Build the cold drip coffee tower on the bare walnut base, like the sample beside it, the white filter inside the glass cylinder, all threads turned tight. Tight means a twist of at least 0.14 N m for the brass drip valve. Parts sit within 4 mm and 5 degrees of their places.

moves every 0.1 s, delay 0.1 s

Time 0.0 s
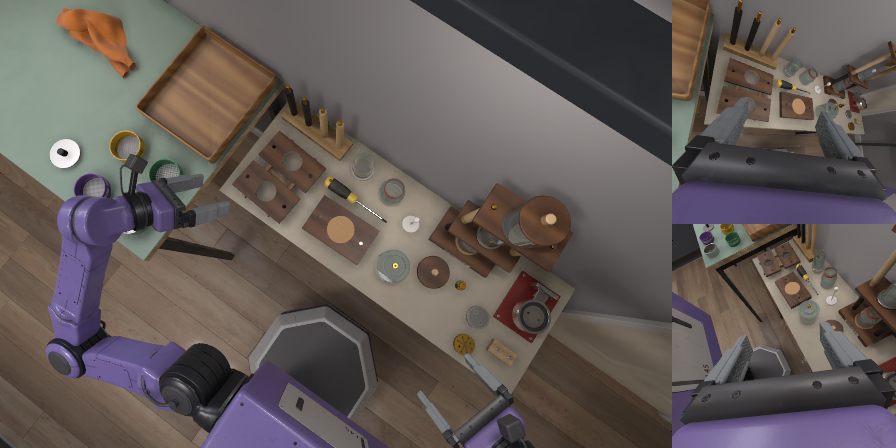C582 R549674208455567559581502559094e604669103 L441687293570562534566460437094e369702215

hold
R500498500 L500498500
R500492500e500492500 L500492500e500492500
R500484500e500484500 L500484500e500483500
R500475500e500476500 L500475500e500476501
R500471500e500473501 L500470499e500474502
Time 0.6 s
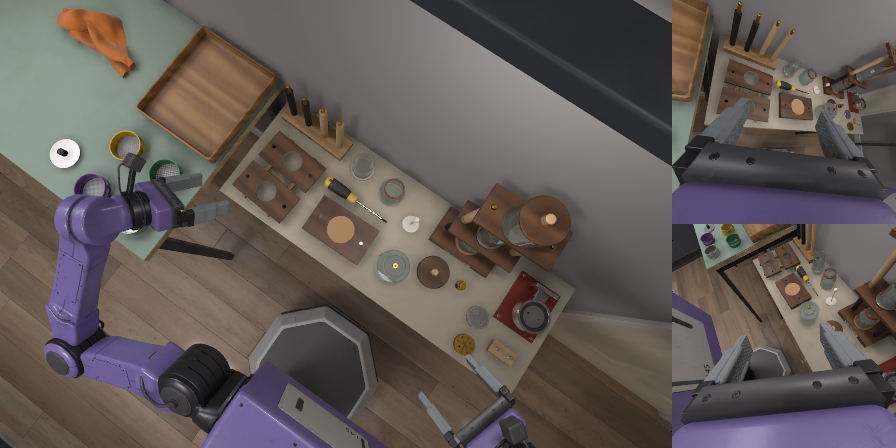C582 R549670208455567559581502559094e604664104 L441684293570562534566460437094e369698215

R500470500e500472501 L500469500e500474503
R500473500e500474500 L500473500e500474501
R500475500e500475500 L500476500e500475500
R500476500e500476500 L500477500e500476499
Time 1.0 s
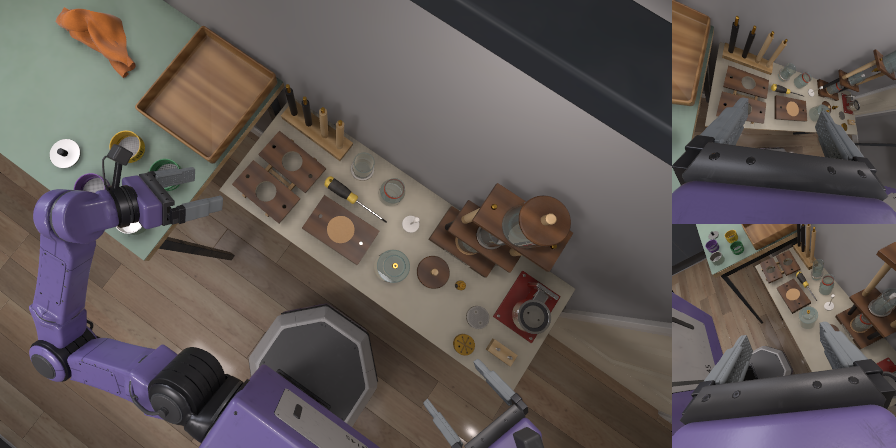C582 R549660208455567559581502559094e604655104 L441673293570562534566460437094e369689216

R500476500e500476500 L500476500e500476500
R500476500e500476500 L500476500e500476500
R500476500e500476500 L500476500e500476500
R500478500e500477499 L500478500e500477499
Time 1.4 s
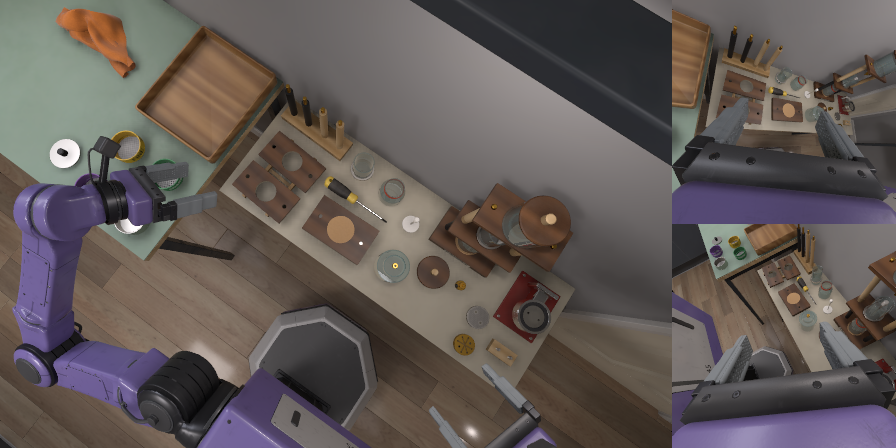C582 R549651208455567559581502559094e604646104 L441665293570562534566460437094e369680216

R500483499e500480498 L500482500e500478496
hold
R500496500
hold
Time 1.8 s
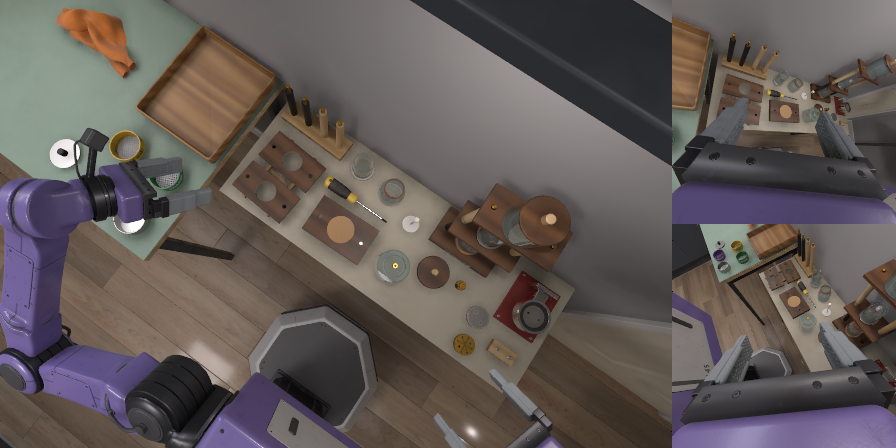C582 R549646207455567559581502559094e604641103 L441659293570562534566460437094e369674215

hold
hold
hold
R500500499 B499500501
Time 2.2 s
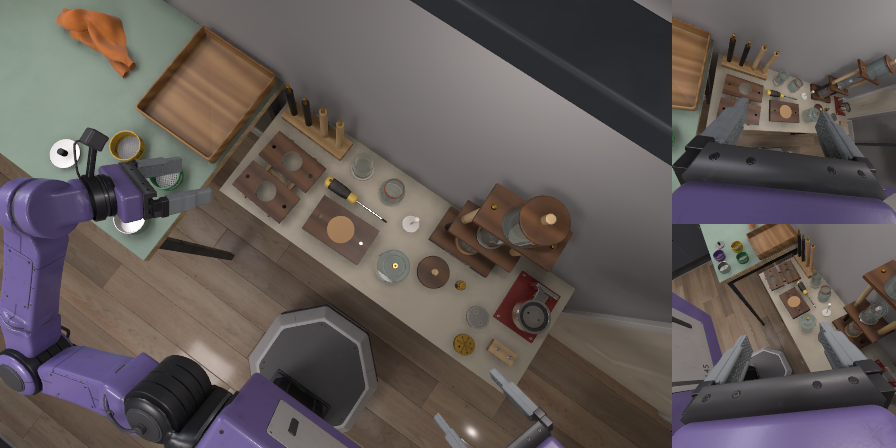C582 R549646208455567559581502559094e604641103 L441659293570562534566460437094e369674215

B493500511
B482500528
R498499499 L497499498 B473499544
B471499546
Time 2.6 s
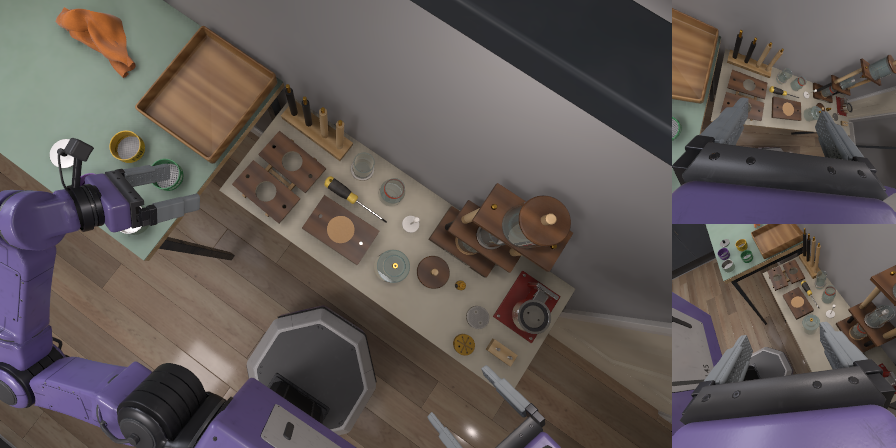C582 R543646208451567556577502564094e603641107 L429660286568562539570460441094e362674202

B478499535
B489500515
R506502504 L507501505
hold
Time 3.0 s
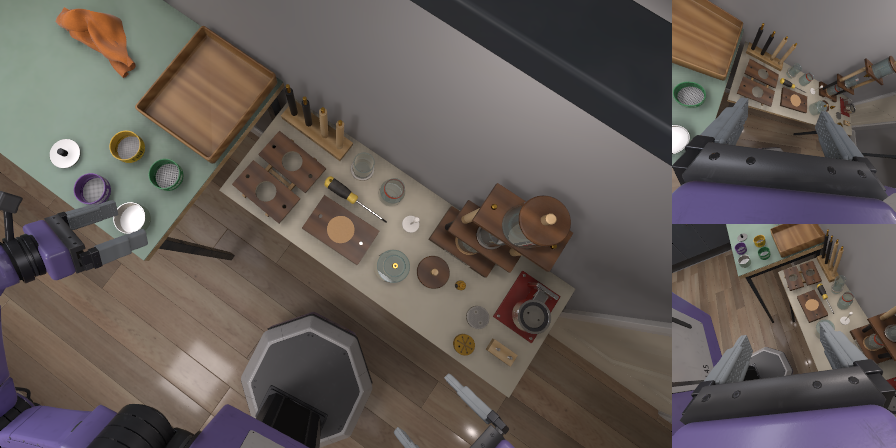C582 R535645205448567553572502569094e603641110 L416659276565562544574460446094e356675189

hold
hold
hold
hold
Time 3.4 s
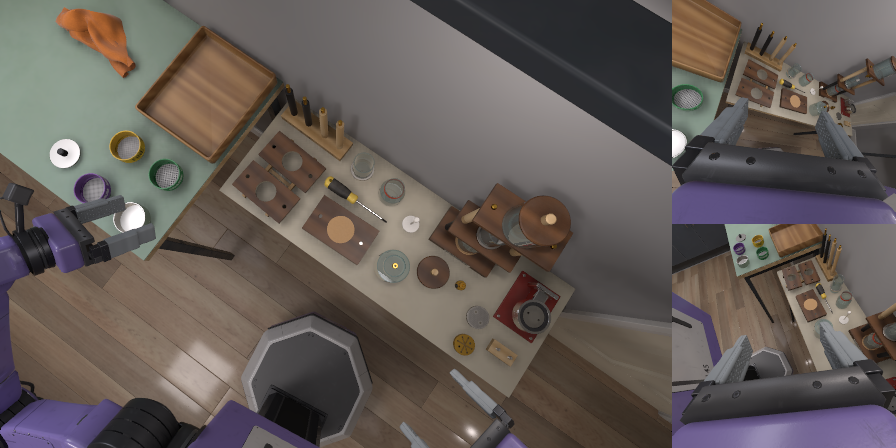C582 R535646205448567553573502569094e603641110 L417659277566562543574460446094e356674190

hold
hold
hold
hold
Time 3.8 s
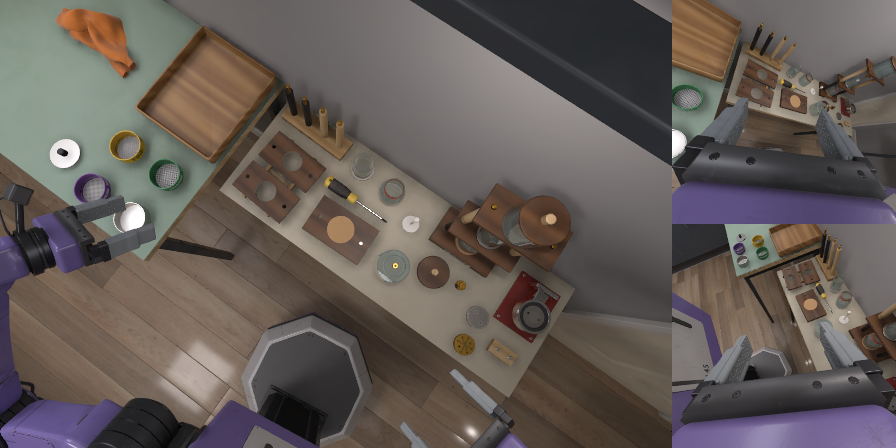C582 R536646206448567553573502569094e603641110 L417659277565562543574460446094e356674190

L510506502501500501478
L523513505502501502500
L538523508502501503500
L546528510503501503500
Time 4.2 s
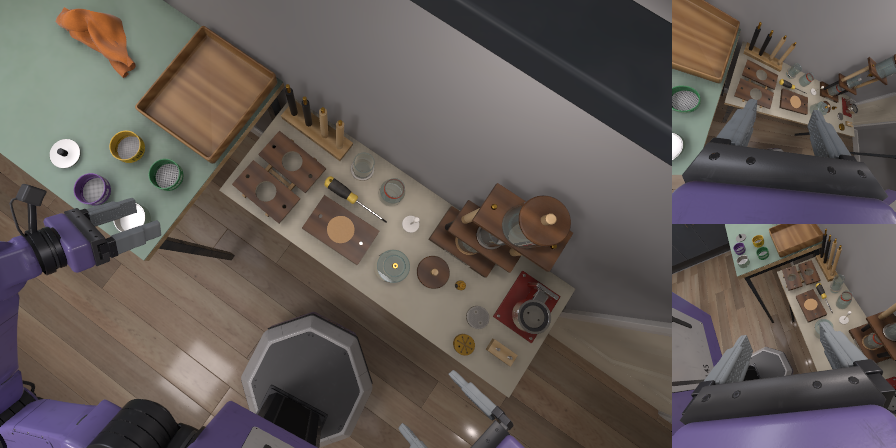C582 R536646206448567553573502569094e603641110 L423663278564563544574462445072e356674191

L552532511503502503500
L554533512504502504500
L555533512504502504500
L556533512504501504500
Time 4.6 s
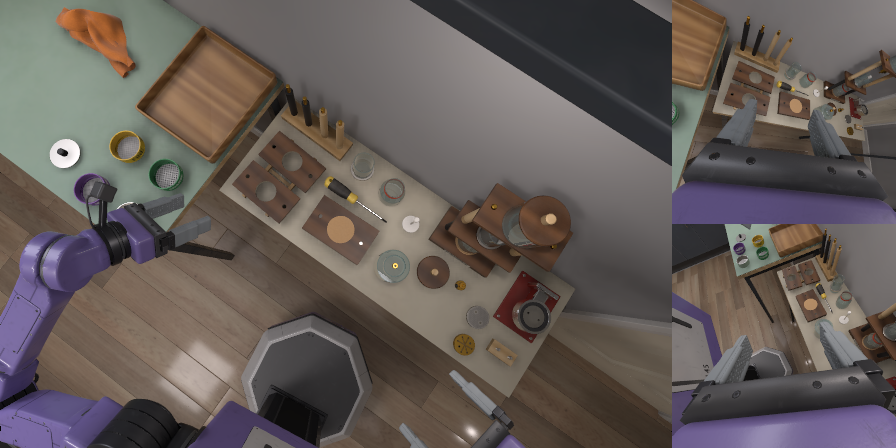C582 R535646206448567553573502569094e603641110 L442675282563564545575468441072e356671200

L556534512504501504500
L556534511505502504500
L555534511505502504500
L555533512504502504500
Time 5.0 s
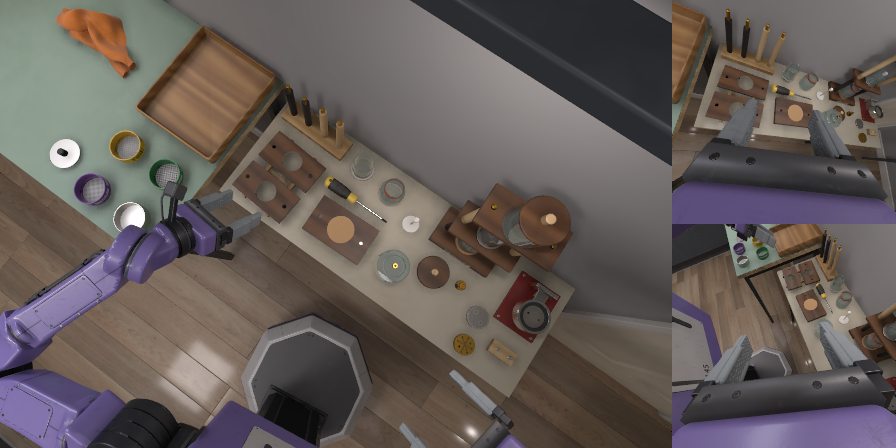C582 R536646206448567553573502569094e603641110 L462686287560564547575475438072e358661216

L555533512504501504500
L555534513504501504500
L556534512504502504500
L556534512504502504500e556475556
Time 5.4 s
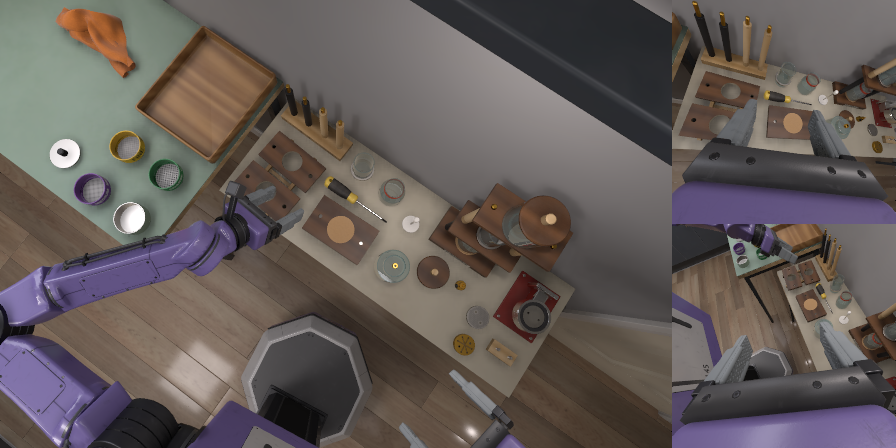C582 R536646206448567553573502569094e603641110 L481698291558565549575482436072e371647237

L556533512504502504500
L556533512504502503500
L556533512505502503500
L557533512505501503500
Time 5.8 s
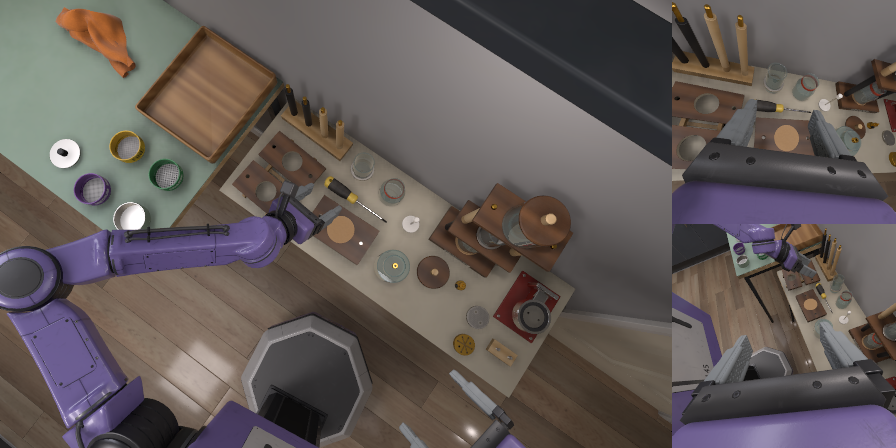C582 R536646206448567553573502569094e603641110 L501710295556566550574488433072e393643254

L557533511504501504500
L557533512504501504500
L555532512504502504500
L553531511504502503500
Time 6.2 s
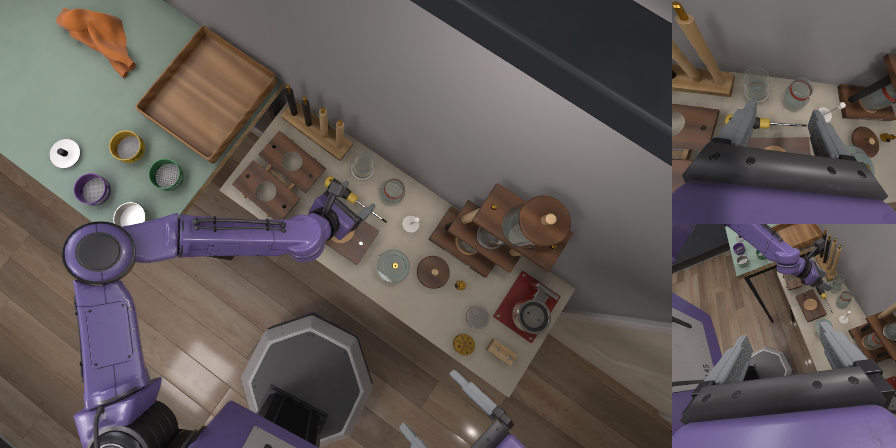C582 R536646206448567553573502569094e603641110 L520722299553566553573495432072e417648261

L545525509504501502500
L535520507503501502500
L520511505
hold
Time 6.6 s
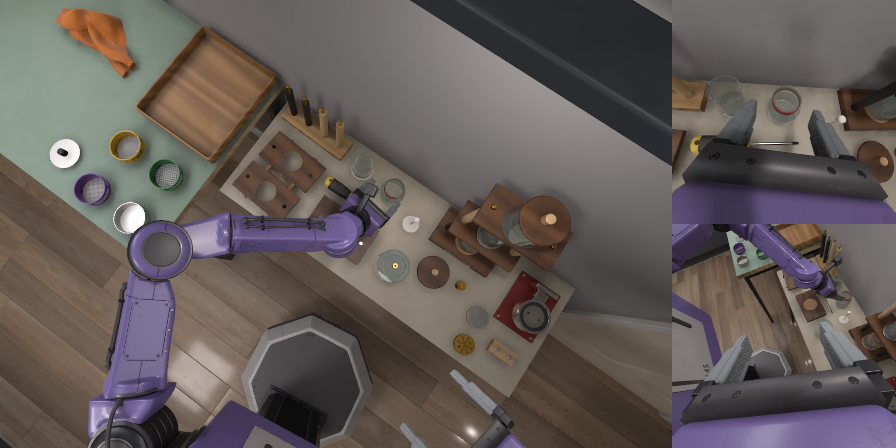C582 R536646206448567553573502569094e603641110 L534730302552566554572500430072e432653262

L502501501
hold
hold
L505505505
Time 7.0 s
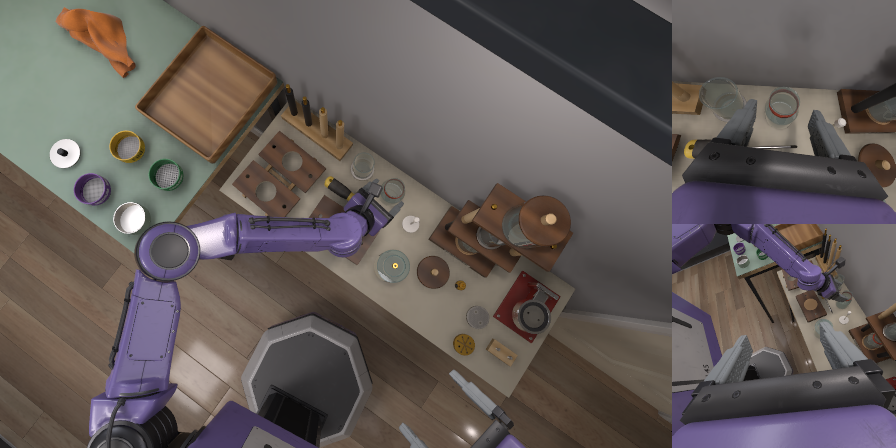C582 R536646206448567553573502569094e603641110 L534730302552566554572500430072e433654261

L510511510
L515517515
L516519516
L514517515
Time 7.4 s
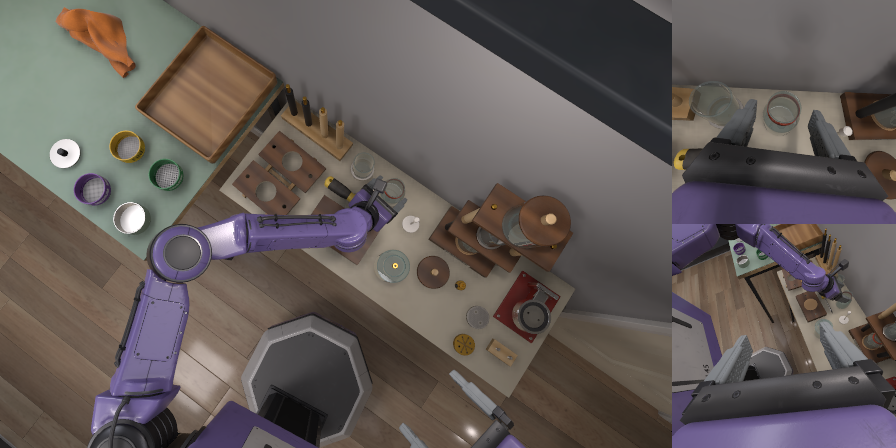C582 R536646206448567553573502569094e603641110 L539735306552566554572500430072e439658260

L512515512
L507509508
hold
hold
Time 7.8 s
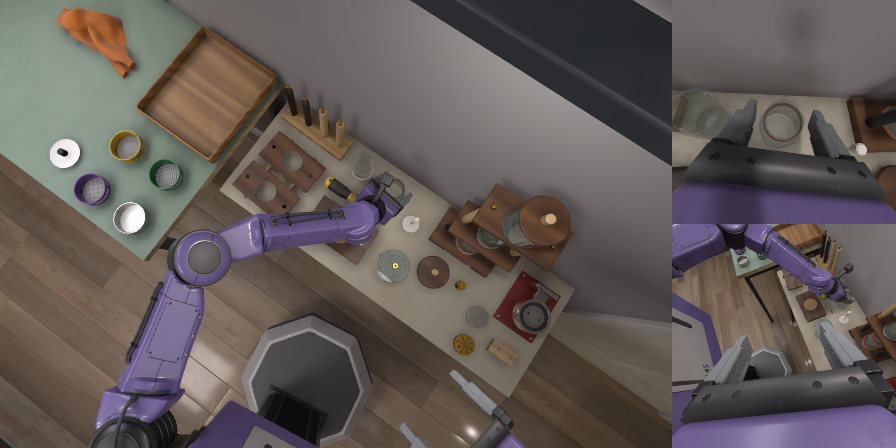C582 R536646206448567553573502569094e603641110 L542739310552566554572500431072e443662259

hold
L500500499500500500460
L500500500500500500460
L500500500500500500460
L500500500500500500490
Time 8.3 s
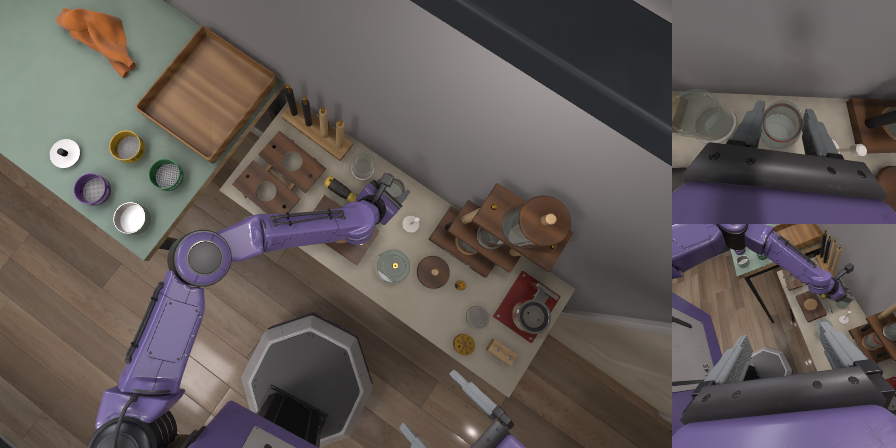C582 R536646206448567553573502569094e603641110 L542739310553566554572500430052e443662259

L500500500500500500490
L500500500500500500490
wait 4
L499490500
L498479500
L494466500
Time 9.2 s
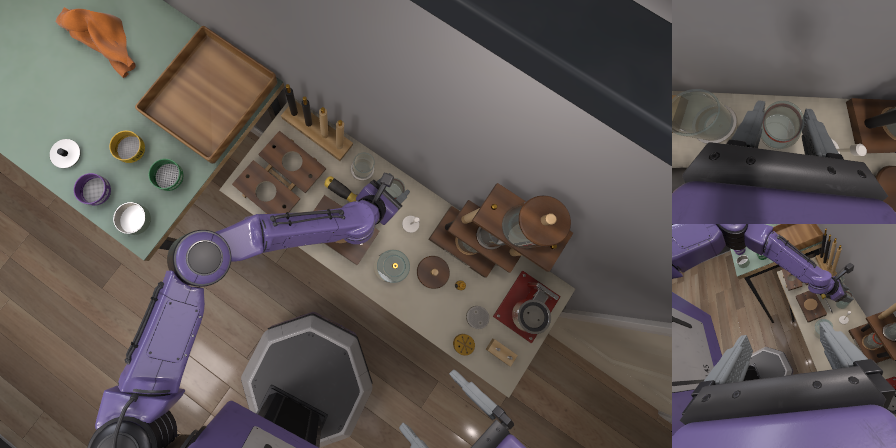C582 R536646206448567553573502569094e603641110 L542738310553566554572500430051e442660259

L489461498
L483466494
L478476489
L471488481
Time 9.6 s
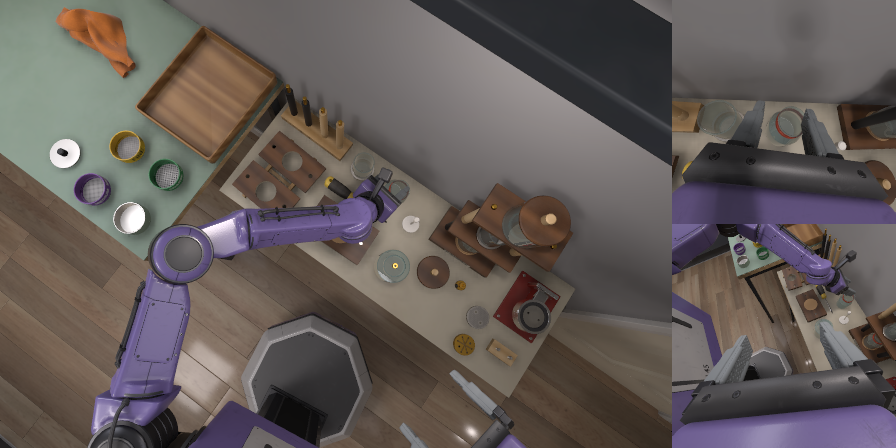C582 R536646206448567553573502569094e603641110 L538726308553566554572500431045e435651261

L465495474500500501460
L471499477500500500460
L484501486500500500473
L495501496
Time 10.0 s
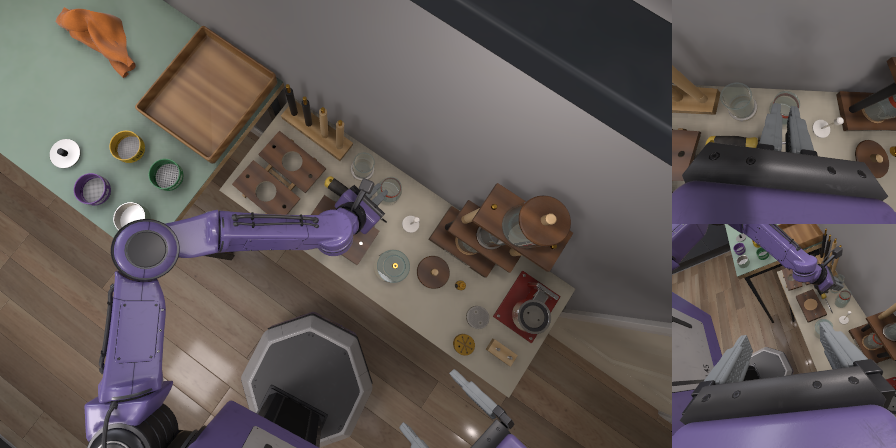C582 R535646206448567553572502569094e603641110 L527723301553565554572500430000e424648262

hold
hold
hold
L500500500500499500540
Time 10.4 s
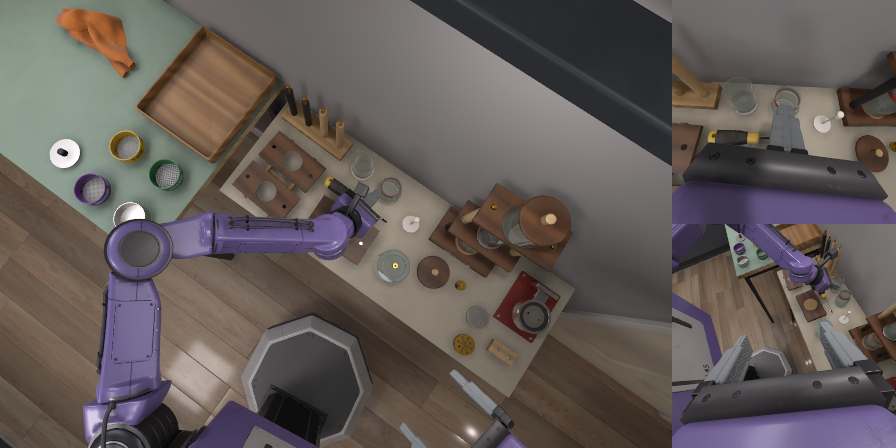C582 R536646206448567553573502569094e603641110 L527724300552566554572500430000e424648262

L503503501500497500540
L508508502500493500540
L514513503500488500533
L516516503500485500500
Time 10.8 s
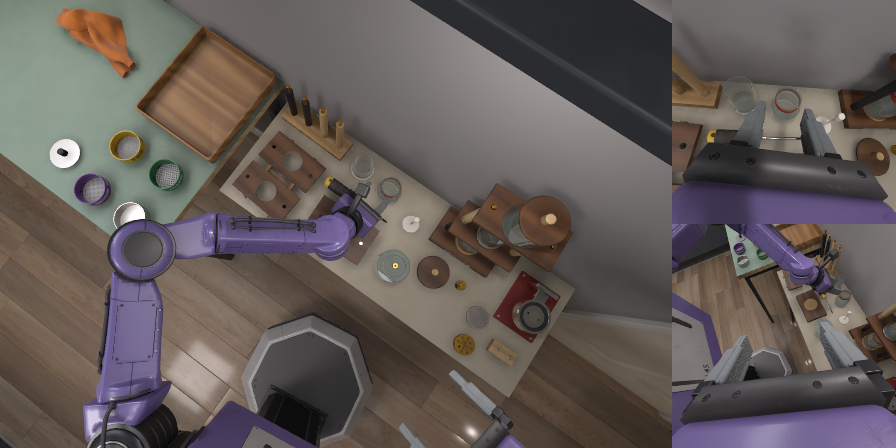C582 R535646206448567553573502569094e603641110 L528725301550566557575500434064e429650262

L515514503500486500500
L512511502500489500500
hold
L503503500500497500500
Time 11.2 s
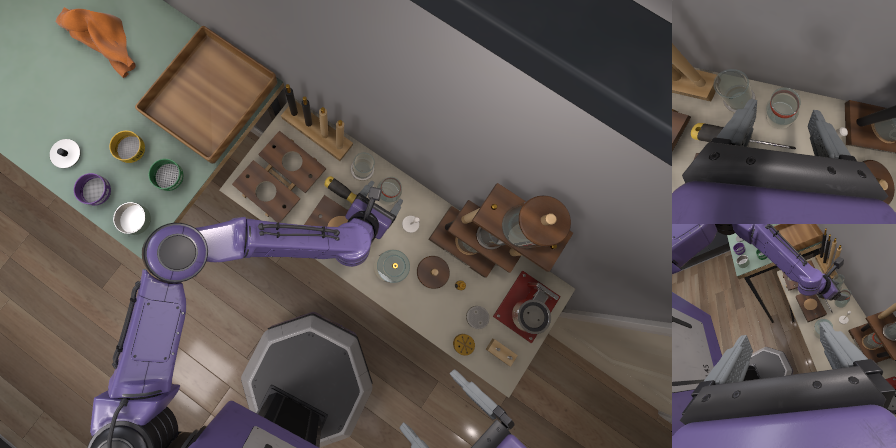C582 R536646206448567553573502569094e603641110 L534730302540566564585500447072e438654261

L500500500
hold
hold
L504506506
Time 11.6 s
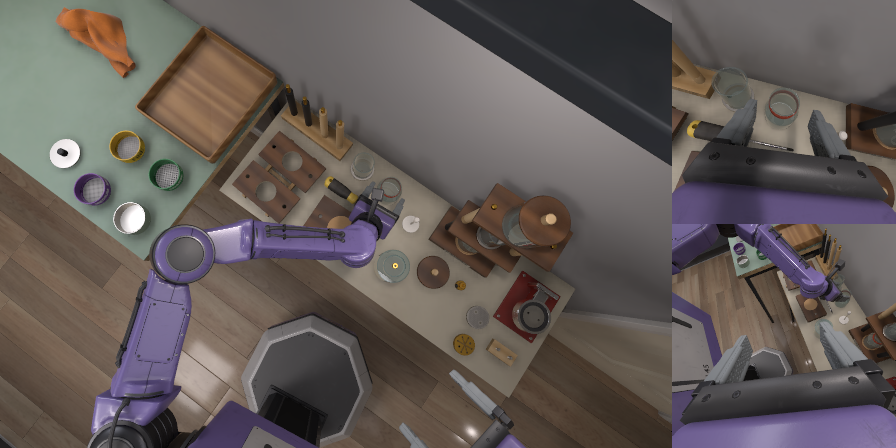C582 R536646206448567553573502569094e603641110 L534730302539566564586500448072e439654261

L507512512
L510518517
L511519518
L511517517
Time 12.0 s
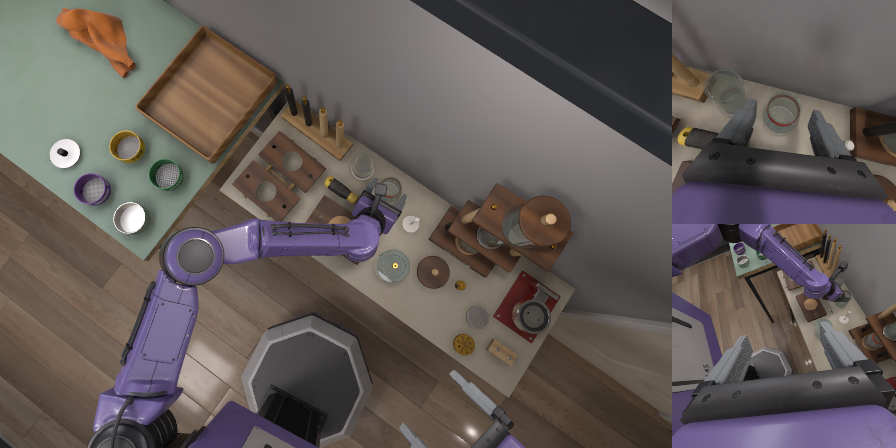C582 R536646206448567553573502569094e603641110 L537735307539566564586500448072e443658259

L509515514
L505509509
hold
hold
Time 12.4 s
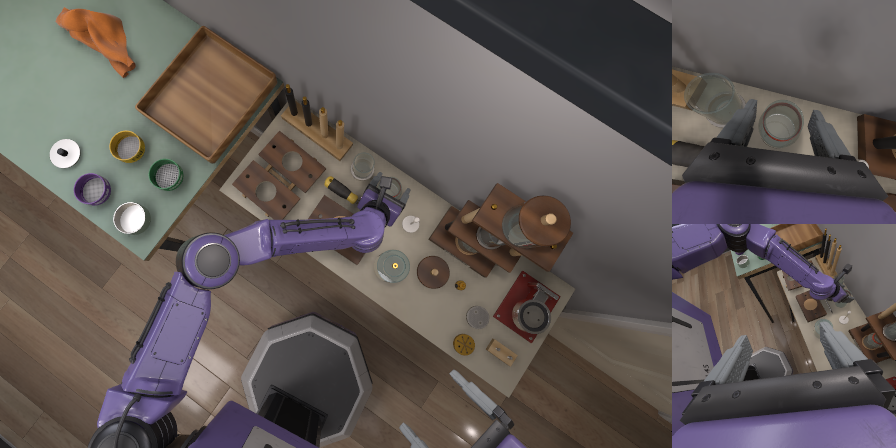C582 R536646206448567553573502569094e603641110 L539739311539566564586500448072e447662258

hold
L500500500500500500460
L500500500500500500460
L500500500500500500460
L500501500500500500490
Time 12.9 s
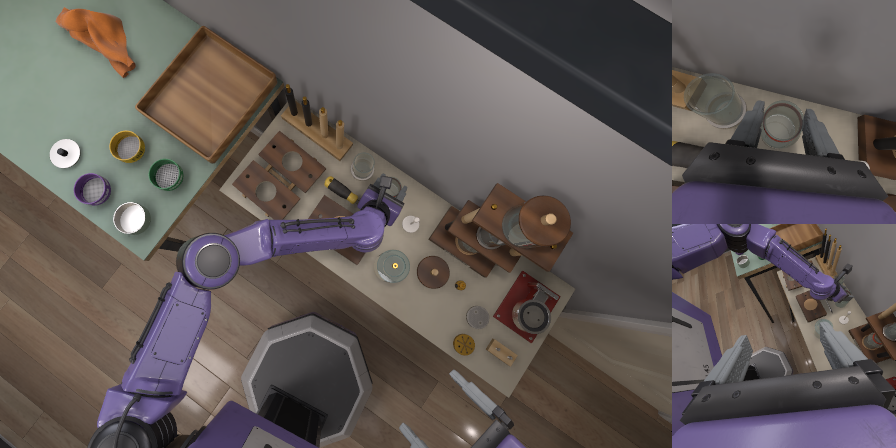C582 R536646206448567553573502569094e603641110 L539739311539566565586500448051e447662258

L500501500500500500490
L500501500500500500490
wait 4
L502492499
L506482496499501500500
L514470489500502500500
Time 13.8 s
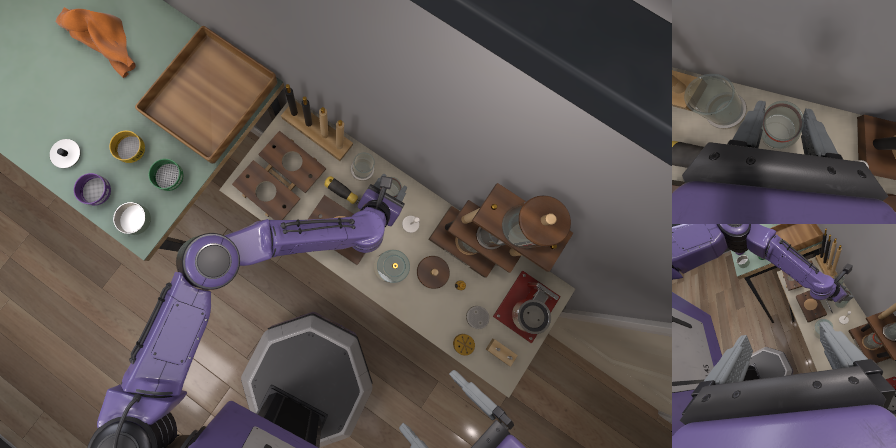C582 R536646206448567553573502569094e603641110 L540738311539566565586500448050e447661258

L520465482500503500500
L519469477500503500500
L511476476500503500500
L496485476500504500500
